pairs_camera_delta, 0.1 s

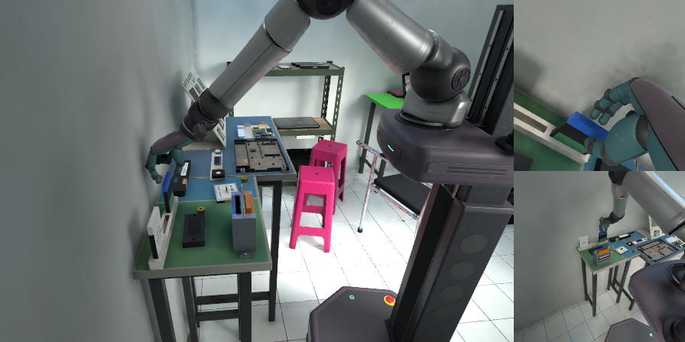R -238 18 799, -13 88 45, -99 -7 -15, 23, tips 15 28 125, 24 65 125, 7 65 125, -10 40 66, -22 39 60. Base. Camera 502, 1 -88 -47

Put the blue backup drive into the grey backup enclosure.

position x=+0 y=+1 z=+0 rotation rx=+0.0 ry=+0.0 rz=+0.1 grip=-1 thumb thumb_x=+0 thumb_y=+0 thumb_z=+0 index index_x=+0 index_y=-1 index_z=+0 middle middle_x=+0 middle_y=-1 middle_z=+0 little little_x=+0 little_y=+0 little_z=+0 | base forward=+0 left=+0 turn_left=+0.0
